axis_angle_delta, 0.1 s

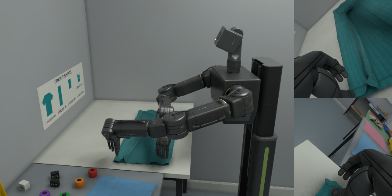R 390 169 54, 0 -1 -100, 17 99 -1, 24, tips 13 21 104, 18 58 105, 3 58 105, -11 58 102, -23 60 92. L 628 131 54, 0 0 -100, -5 100 0, 24, tips 13 -21 105, 18 -57 105, 3 -58 105, -11 -58 103, -23 -60 92. Base. Camera 456 1356 775, 1 -94 -34, -100 -1 -3

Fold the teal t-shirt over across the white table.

right position: 0.0 -0.2 -1.5; gripper: 2.4; thumb: 0.0 0.0 0.0; middle: 0.0 0.0 0.0; little: 0.0 0.0 0.0
left position: 0.0 -0.1 -1.5; gripper: 2.5; thumb: 0.0 0.0 0.0; index: 0.0 0.0 0.0; middle: 0.0 0.0 0.0; ring: 0.0 0.0 0.0; little: 0.0 0.0 0.0
base: 0.0 0.0 0.0
